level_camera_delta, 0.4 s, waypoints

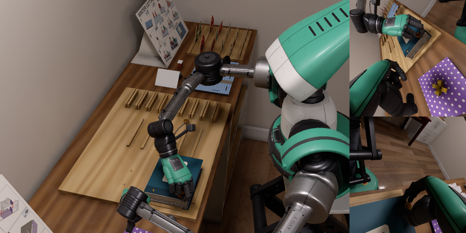R 28 1046 1003, 1 100 1, 52 1 -85, 17, tips 21 33 123, 23 64 125, 6 66 125, -10 41 62, -21 39 56. L -111 983 834, -29 95 7, -27 -1 -96, 18, tips 17 -23 107, 17 -70 108, 6 -44 74, -10 -40 66, -21 -39 59. Base. Camera 1923, 0 60 80, 100 0 0

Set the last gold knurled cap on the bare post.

R498501500500499500513t494491501i500505500m500504501r500498503l500500502 L499501500500500500499t500500500i501500500m500500500r500500499l500500499 B500500500
